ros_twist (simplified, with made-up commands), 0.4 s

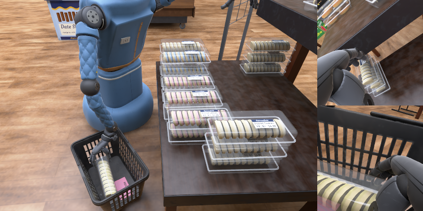R 397 -476 122, 39 -19 -90, -43 -90 0, 66, tips 17 5 123, 27 88 125, 6 88 124, -16 88 121. L 746 212 900, 0 0 -100, -68 -73 0, 96, tips 17 32 109, 31 -125 110, 6 -126 111, -20 -126 108. Camera 1122 -827 1144, -50 60 -62, 77 64 0

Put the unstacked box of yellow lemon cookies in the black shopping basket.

right_twist: {linear: {x: 0.005, y: 0.000, z: -0.001}, angular: {x: 0.00, y: 0.00, z: 0.00}}
right_gripper: {position: 0.051}
right_thumb: {thumb_x: 0.000, thumb_y: 0.000, thumb_z: 0.000}
right_index: {index_x: 0.000, index_y: 0.000, index_z: 0.000}
right_middle: {middle_x: 0.000, middle_y: 0.000, middle_z: 0.000}
right_ring: {ring_x: 0.000, ring_y: 0.000, ring_z: 0.000}
left_twist: {linear: {x: 0.000, y: 0.003, z: -0.001}, angular: {x: 0.00, y: 0.00, z: 0.00}}
left_gripper: {position: 0.096}
left_thumb: {thumb_x: 0.000, thumb_y: 0.000, thumb_z: 0.000}
left_index: {index_x: 0.000, index_y: 0.000, index_z: 0.000}
left_middle: {middle_x: 0.000, middle_y: 0.000, middle_z: 0.000}
left_ring: {ring_x: 0.000, ring_y: 0.000, ring_z: 0.000}
